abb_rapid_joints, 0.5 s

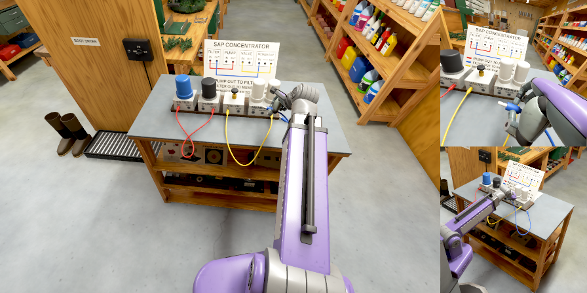R joints 23 102 23 18 -61 14, 652 -158 1040, 22 38 -90, 86 -50 0, 0, tips 18 35 105, 20 59 104, 7 32 69, -8 28 63, -17 31 56. Torso joints 607. Base. Camera 32 157 1583, 64 -11 -76, -16 -99 0
MoveAbsJ [22.6,102.2,23.4,17.8,-61.4,13.9], vmax, fine, tool0;
g_MoveTo 0.0;
Set_thumb [18.3,35.1,104.6];
Set_index [20.5,58.9,103.5];
Set_middle [7.1,32.5,69.5];
Set_ring [-8.3,28.3,63.4];
Set_little [-17.3,30.8,55.7];
Set_torso [606.5];
Set_base [0.0,0.0,0.0];

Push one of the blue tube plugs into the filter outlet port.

MoveAbsJ [22.6,102.2,23.6,17.7,-61.4,13.9], vmax, fine, tool0;
g_MoveTo 0.1;
Set_thumb [18.4,43.0,98.9];
Set_index [21.1,49.9,98.0];
Set_middle [7.1,32.6,69.0];
Set_ring [-7.8,28.5,61.6];
Set_little [-16.7,30.7,56.9];
Set_base [48.5,141.7,-6.7];
